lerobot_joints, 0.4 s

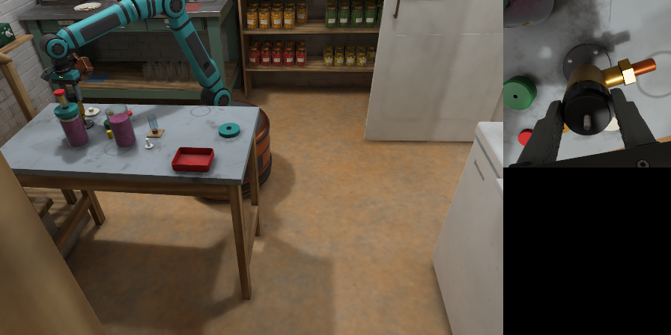R joints 42 14 84 0 81 147, 616 -493 941, 0 0 -100, -16 -99 0, 47. Base. Camera 2002 437 1674, -78 -10 -62, -9 99 -6
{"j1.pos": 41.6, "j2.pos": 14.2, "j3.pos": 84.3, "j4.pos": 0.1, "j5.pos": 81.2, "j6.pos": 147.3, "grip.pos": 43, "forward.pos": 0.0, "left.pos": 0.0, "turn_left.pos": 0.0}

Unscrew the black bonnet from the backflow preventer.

{"j1.pos": 41.7, "j2.pos": 14.3, "j3.pos": 84.2, "j4.pos": 0.1, "j5.pos": 81.4, "j6.pos": 94.7, "grip.pos": 37, "forward.pos": 0.1, "left.pos": 0.1, "turn_left.pos": 0.0}
